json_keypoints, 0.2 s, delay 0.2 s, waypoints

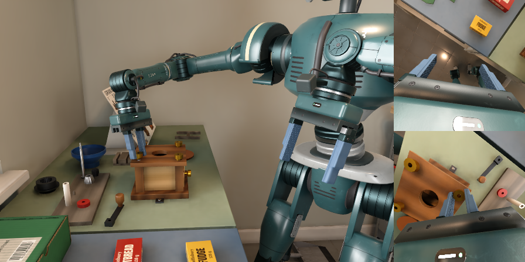R 404 -390 137, -2 22 -97, 100 10 0, 25. L 351 92 232, 30 -11 -95, -34 -94 0, 102. Base. Camera 845 333 444, -66 -70 -28, -73 68 0
{"right": {"points": [406.3, -417.1, 253.5, 381.6, -392.3, 136.5, 426.1, -388.0, 136.6]}, "left": {"points": [315.5, 105.1, 345.7, 330.1, 35.3, 231.7, 371.9, 149.5, 231.9]}, "base": [0.0, 0.0, 0.000]}

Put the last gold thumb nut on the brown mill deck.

{"right": {"points": [393.1, -415.0, 250.3, 385.5, -384.5, 133.2, 418.6, -396.3, 133.2]}, "left": {"points": [315.9, 105.8, 345.4, 329.6, 35.9, 231.3, 371.9, 149.9, 231.3]}, "base": [-0.1, -0.1, 0.000]}
